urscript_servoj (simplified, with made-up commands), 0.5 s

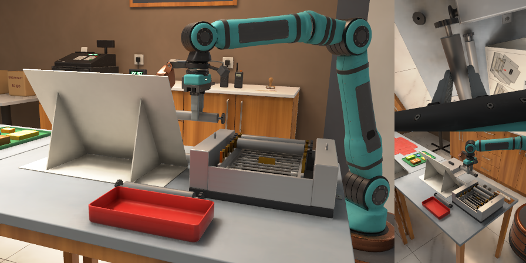R joints 19 13 85 0 83 41, 745 -239 120, 0 1 -100, 87 49 0, 27. Camera 1440 533 296, -66 -73 -21, -75 67 3
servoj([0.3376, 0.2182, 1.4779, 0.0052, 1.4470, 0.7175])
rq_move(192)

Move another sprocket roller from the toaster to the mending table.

servoj([0.3827, 0.2631, 1.6129, -0.0007, 1.2636, 0.6733])
rq_move(255)
